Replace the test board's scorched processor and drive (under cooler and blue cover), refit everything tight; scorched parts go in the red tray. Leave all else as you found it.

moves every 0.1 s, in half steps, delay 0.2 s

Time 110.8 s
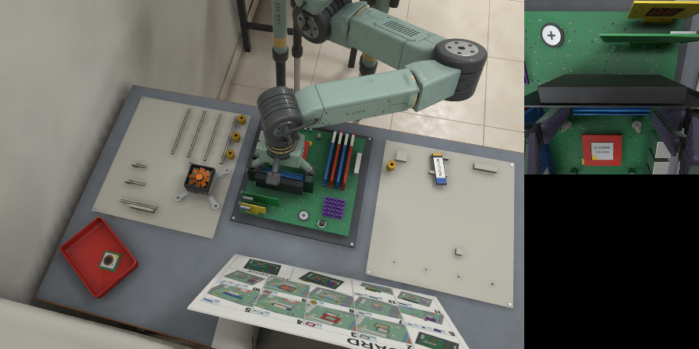C564 R495712352500600500403500524095e579665383

R500500500500500500490
R500500500500500500490
R500500500500500500490
hold
hold
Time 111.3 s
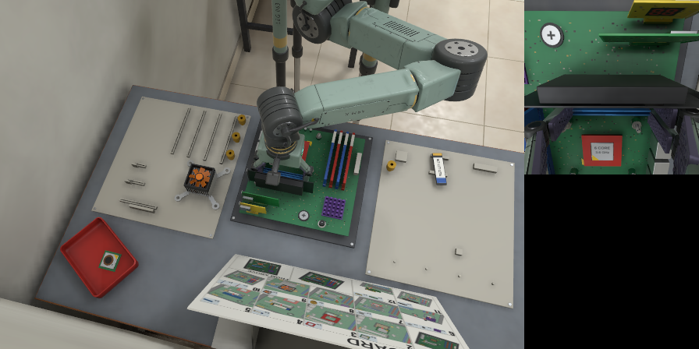C564 R495712352500600500403500524091e579665383

hold
R500490500
R500478500
R499464503e496490499
R492460507
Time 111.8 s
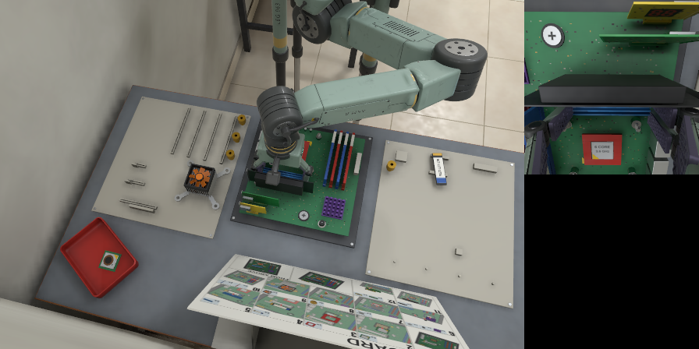C564 R495710352500600500403500524091e579664383

R465472527
R437488551
R421498561
R417502560
R412502551
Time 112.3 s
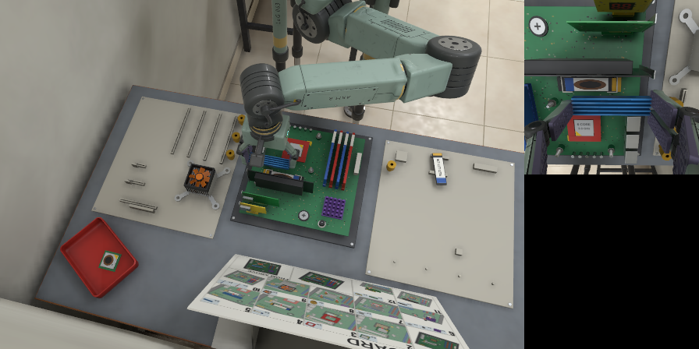C564 R481704363501600499403501524091e571658379

R407502542
R404502529
R400504517e403510457
R400508511e400532454
R407516506e409522468
